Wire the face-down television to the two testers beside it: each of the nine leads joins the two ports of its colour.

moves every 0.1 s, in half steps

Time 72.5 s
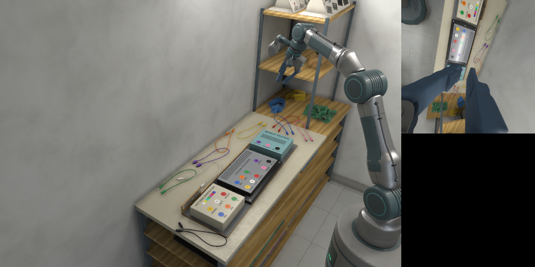C534 R586672613475595519424468557015e638631514

B502501500
B509503500
B520506500
B533509500
R494500497500500500500 B544513500
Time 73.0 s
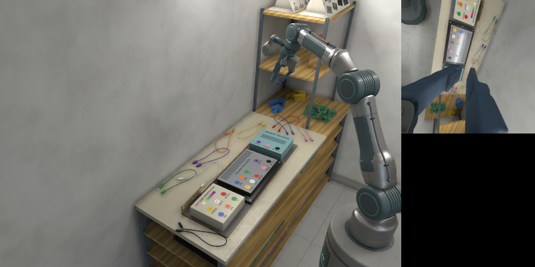C534 R577672613474595519424468557015e630631514

B553515501
B559517501
B564519501
B566520500
B565519500
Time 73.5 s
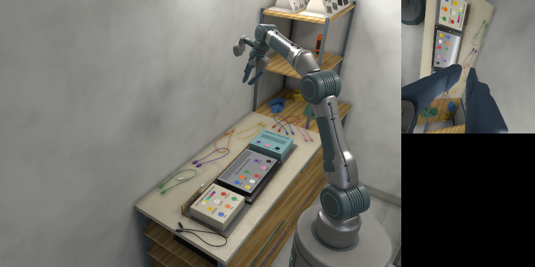C534 R543672614474595519424468557015e599631515

B561518500
B555516501
B547514501
B537511501
B526507500
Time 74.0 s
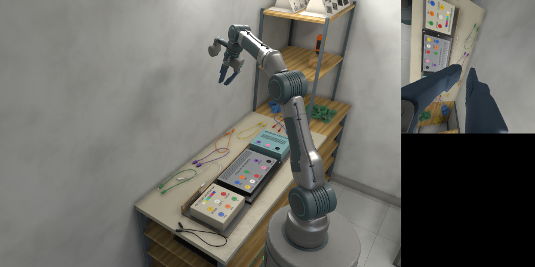C534 R517672614474595519424468557015e571630515

B513504500
hold
hold
hold
hold
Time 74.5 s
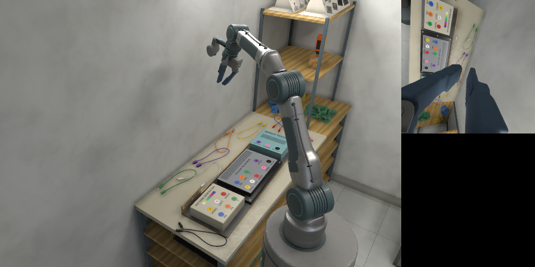C534 R516672614474595519424468557015e568630515

R479516500500502500500
R463536504501504501500
R447568507501510501500
R440594509500514503500
R442616509501518504500
